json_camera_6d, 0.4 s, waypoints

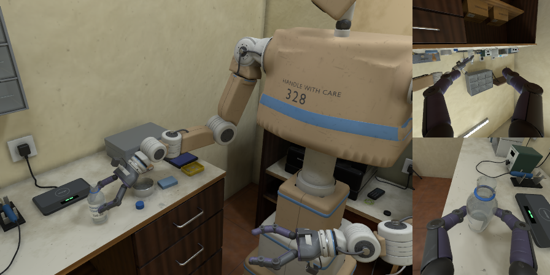R -332 201 911, -68 69 -26, -66 -41 63, 42, tips 0 -31 145, 0 28 146. L 123 265 732, -95 13 27, -20 39 -90, 80, tips 0 49 146, 0 -48 146. Camera 1431, 0 -90 -44
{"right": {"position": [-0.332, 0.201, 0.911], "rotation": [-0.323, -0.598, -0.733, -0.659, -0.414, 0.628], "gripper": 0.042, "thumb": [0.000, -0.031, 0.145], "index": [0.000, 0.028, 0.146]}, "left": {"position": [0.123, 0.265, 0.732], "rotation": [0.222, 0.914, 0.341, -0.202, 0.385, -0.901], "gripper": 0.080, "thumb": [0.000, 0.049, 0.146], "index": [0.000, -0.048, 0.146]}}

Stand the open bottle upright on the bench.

{"right": {"position": [-0.332, 0.206, 0.914], "rotation": [-0.324, -0.598, -0.733, -0.657, -0.416, 0.629], "gripper": 0.027, "thumb": [0.000, -0.003, 0.135], "index": [0.000, -0.012, 0.128]}, "left": {"position": [0.122, 0.266, 0.732], "rotation": [0.222, 0.914, 0.341, -0.202, 0.385, -0.901], "gripper": 0.080, "thumb": [0.000, 0.049, 0.146], "index": [0.000, -0.049, 0.146]}}
